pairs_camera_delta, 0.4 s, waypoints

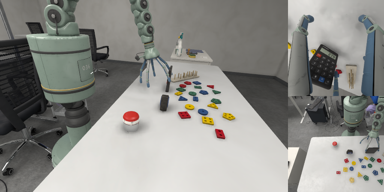R 81 -104 891, 24 90 37, 52 -44 73, 182, tips 0 -105 189, 101 -33 189, 62 86 188, -63 86 188, -101 -33 189. Camera 365, 4 -89 -45

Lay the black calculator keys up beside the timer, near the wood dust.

position x=+0 y=+2 z=+1 rotation rx=+0.0 ry=+0.0 rz=-0.1 grip=-10 thumb thumb_x=+0 thumb_y=+10 thumb_z=+2 index index_x=-13 index_y=+4 index_z=+3 middle middle_x=-9 middle_y=-13 middle_z=+3 ring ring_x=+10 ring_y=-14 ring_z=+3 little little_x=+16 little_y=+5 little_z=+3
